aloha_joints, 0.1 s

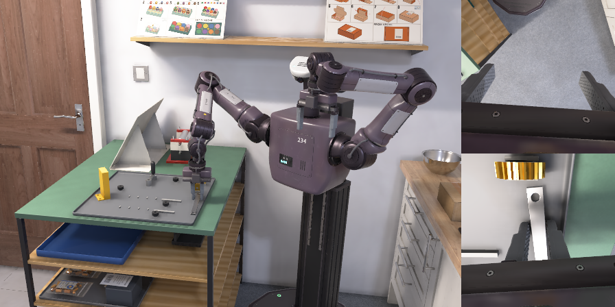R joints -13 122 6 136 -62 16 104, 332 -317 16, 0 0 -100, -66 75 0, 22. L joints 8 147 29 111 82 114 -62, 259 165 384, 0 0 -100, 0 100 0, 110. Torso joints 631. Base. Camera 1447 940 779, -68 -66 -33, -70 72 2
[0.141, 2.558, 0.500, 1.943, 1.432, 1.998, -1.086, 1.00, -0.227, 2.128, 0.110, 2.367, -1.075, 0.271, 1.812, 0.20, 0.631, 0.000, 0.000, 0.000]

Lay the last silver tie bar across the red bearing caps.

[0.141, 2.559, 0.500, 1.943, 1.431, 1.998, -1.087, 1.00, -0.227, 2.127, 0.108, 2.367, -1.074, 0.270, 1.810, 0.00, 0.631, 0.000, 0.000, 0.000]
